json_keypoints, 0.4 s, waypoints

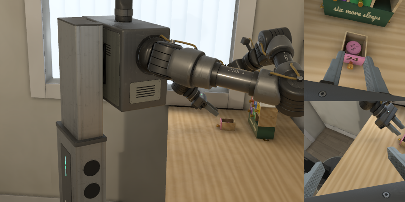R 392 -176 328, -11 78 -62, 99 12 -1, 110. L 574 68 80, 66 -47 -59, -59 -81 -1, 34. Base. Camera -557 -1207 693, 49 81 -32, 86 -51 4
{"right": {"points": [404.2, -270.1, 402.5, 327.1, -184.5, 329.2, 456.0, -168.4, 327.6]}, "left": {"points": [495.6, 124.3, 150.5, 558.6, 46.1, 79.6, 590.3, 90.0, 80.0]}, "base": [0.0, 0.0, 0.000]}

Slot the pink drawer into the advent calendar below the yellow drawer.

{"right": {"points": [404.4, -269.8, 403.0, 327.4, -184.3, 329.6, 456.4, -168.3, 328.1]}, "left": {"points": [488.8, 129.2, 138.7, 551.6, 50.8, 67.6, 583.4, 94.6, 68.0]}}
